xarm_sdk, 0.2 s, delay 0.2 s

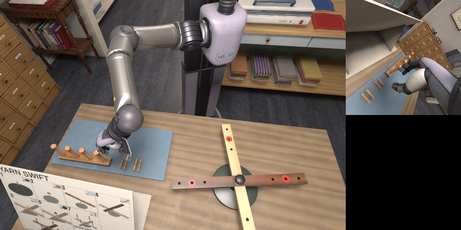R 446 -523 194, 0 1 -100, -28 -96 -1, 33, tips 13 16 104, 20 62 105, 5 62 105, -9 34 56. Base. Camera 737 -364 756, -56 9 -83, 23 97 -5
arm.set_servo_cartesian([445.5, -522.9, 194.4, -179.4, 0.3, -16.5])
arm.set_gripper_position(349)
arm.move_thumb(12.7, 16.5, 104.4)
arm.move_index(19.8, 62.1, 105.3)
arm.move_middle(5.2, 62.3, 105.5)
arm.move_ring(-8.6, 34.0, 56.0)
base.move(0.0, 0.0, 0.0)

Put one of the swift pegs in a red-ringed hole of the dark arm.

arm.set_servo_cartesian([445.3, -521.5, 195.3, -179.5, 0.2, -16.5])
arm.move_thumb(12.8, 16.2, 104.9)
arm.move_index(19.0, 62.2, 105.4)
arm.move_middle(5.1, 62.2, 105.7)
arm.move_ring(-8.6, 34.0, 56.2)
base.move(3.7, -14.6, -6.8)
